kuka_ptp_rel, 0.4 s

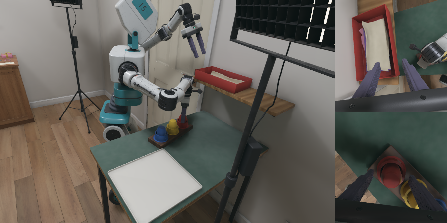R joints 79 53 -82 117 -96 92 76, 400 -217 90, 0 0 -100, -21 -98 0, 90. L joints 126 -11 -68 53 90 -102 9, 477 -128 490, 44 -19 -88, -80 -54 -28, 55. Torso joints 332. Base. Camera 120 -1281 723, 14 87 -48, 99 -12 8

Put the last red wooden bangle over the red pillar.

R: PTP_REL {A1 8.56, A2 3.37, A3 3.69, A4 0.41, A5 8.42, A6 7.25, A7 0.58}
L: PTP_REL {A1 -0.03, A2 -0.05, A3 -0.03, A4 0.00, A5 -0.02, A6 0.03, A7 0.03}
